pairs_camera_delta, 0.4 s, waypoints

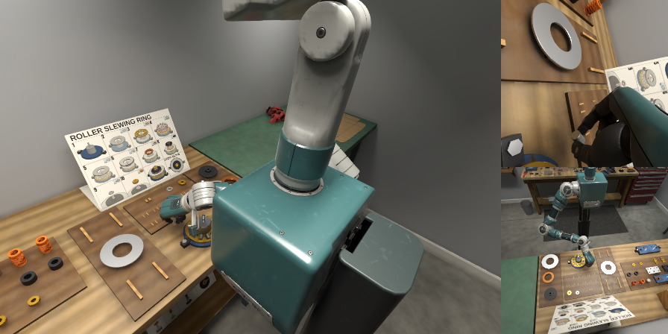R -270 191 916, -15 53 83, -99 -11 -11, 3, tips 15 34 124, 16 59 126, 7 44 67, -10 41 60, -22 41 54. Base. Camera 757, 11 -82 -57

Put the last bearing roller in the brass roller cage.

position x=+43 y=+13 z=-15 rotation rx=-4.4 ry=+14.5 rz=+9.5 grip=-3 thumb thumb_x=+1 thumb_y=+6 thumb_z=-2 index index_x=+0 index_y=-6 index_z=-2 ring ring_x=+0 ring_y=+0 ring_z=-1 little little_x=+1 little_y=-1 little_z=+1
